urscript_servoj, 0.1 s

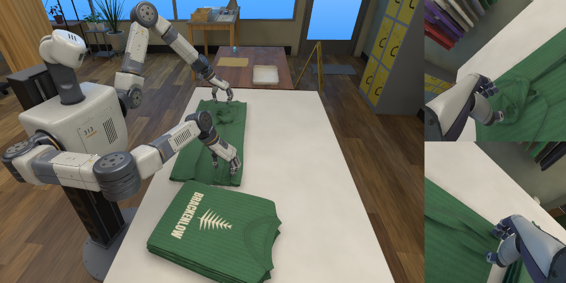R joints 98 -1 -95 82 -111 75 -109, 544 154 58, -10 -3 -99, 96 27 -11, 43, tips 15 18 124, 21 76 125, 4 76 125, -12 76 122, -28 78 110. L joints 2 147 -56 116 42 13 92, 358 580 91, 3 1 -100, -96 -27 -3, 43, tips 15 -18 124, 21 -76 125, 4 -76 125, -13 -77 121, -28 -79 109. Torso joints 557. Base. Camera 816 -496 711, -35 72 -60, 91 41 -3
servoj([1.7029, -0.0224, -1.6522, 1.4265, -1.9366, 1.3084, -1.8968]) # right
rq_move(141) # right
set_thumb([0.015, 0.018, 0.124]) # right
set_index([0.021, 0.076, 0.125]) # right
set_middle([0.004, 0.076, 0.125]) # right
set_ring([-0.012, 0.076, 0.122]) # right
set_little([-0.028, 0.078, 0.110]) # right
servoj([0.0289, 2.5613, -0.9691, 2.0201, 0.7294, 0.2241, 1.5998]) # left
rq_move(139) # left
set_thumb([0.015, -0.018, 0.124]) # left
set_index([0.021, -0.076, 0.125]) # left
set_middle([0.004, -0.076, 0.125]) # left
set_ring([-0.013, -0.077, 0.121]) # left
set_little([-0.028, -0.079, 0.109]) # left
set_torso([0.557])
set_base([0.000, 0.000, 0.0000])

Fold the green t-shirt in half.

servoj([1.6895, -0.0616, -1.6302, 1.3134, -1.8487, 1.3356, -1.9952]) # right
set_index([0.021, 0.075, 0.125]) # right
set_middle([0.004, 0.075, 0.125]) # right
set_little([-0.028, 0.077, 0.110]) # right
servoj([-0.0305, 2.5703, -0.8873, 1.9605, 0.2548, 0.2369, 2.1720]) # left
set_index([0.021, -0.075, 0.125]) # left
set_ring([-0.013, -0.077, 0.122]) # left
set_little([-0.028, -0.078, 0.109]) # left
set_base([0.000, 0.000, 0.0001])
